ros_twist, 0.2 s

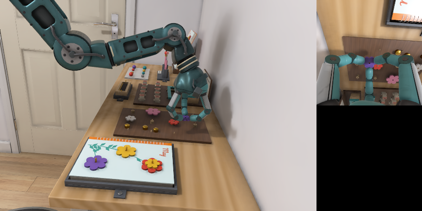R 594 7 52, 0 0 -100, -83 56 0, 25, tips 0 -21 136, 18 11 137, -17 10 137. Camera 407 -625 371, 14 91 -40, 99 -12 9

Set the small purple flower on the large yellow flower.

twist: {linear: {x: -0.167, y: -0.124, z: 0.020}, angular: {x: 0.01, y: 0.01, z: -0.04}}
gripper: {position: 0.010}
thumb: {thumb_x: 0.000, thumb_y: 0.000, thumb_z: 0.000}
index: {index_x: 0.000, index_y: 0.000, index_z: 0.000}
middle: {middle_x: 0.000, middle_y: 0.000, middle_z: 0.000}
